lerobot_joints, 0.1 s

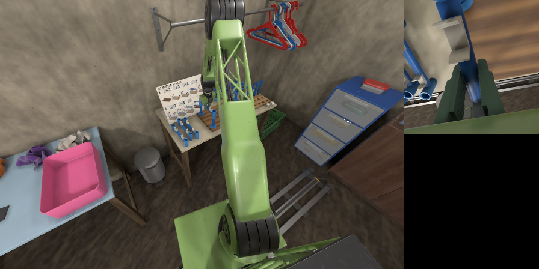R joints 12 50 101 1 29 -26, 866 -165 136, 0 1 -100, 24 -97 -1, 19. Torso joints 711. Base. Camera 14 169 890, 62 -22 -75, -33 -95 0
{"j1.pos": 11.7, "j2.pos": 50.2, "j3.pos": 100.7, "j4.pos": 0.7, "j5.pos": 29.4, "j6.pos": -26.0, "grip.pos": 18, "t1.pos": 711.4, "forward.pos": 0.0, "left.pos": 0.0, "turn_left.pos": 0.0}

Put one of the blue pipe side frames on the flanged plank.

{"j1.pos": 11.7, "j2.pos": 51.0, "j3.pos": 100.7, "j4.pos": 0.8, "j5.pos": 28.7, "j6.pos": -26.2, "grip.pos": 0, "t1.pos": 711.4, "forward.pos": 0.0, "left.pos": -0.1, "turn_left.pos": 0.0}
